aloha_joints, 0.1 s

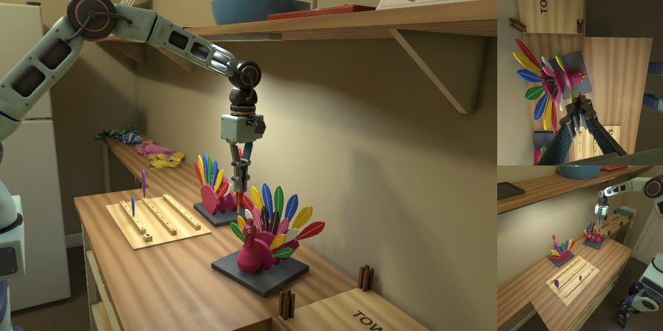R joints 2 36 -5 77 3 67 67, 601 -50 1105, -1 0 -100, -96 -28 0, 3. Torso joints 450. Base. Camera 138 -910 1436, 47 84 -27, 87 -48 3
[0.037, 0.636, -0.080, 1.350, 0.054, 1.163, 1.163, 0.02, 0.450, 0.000, 0.000, 0.000]

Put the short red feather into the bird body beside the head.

[0.073, 0.662, -0.086, 1.283, 0.051, 1.204, 1.115, 0.00, 0.450, 0.000, 0.000, 0.000]
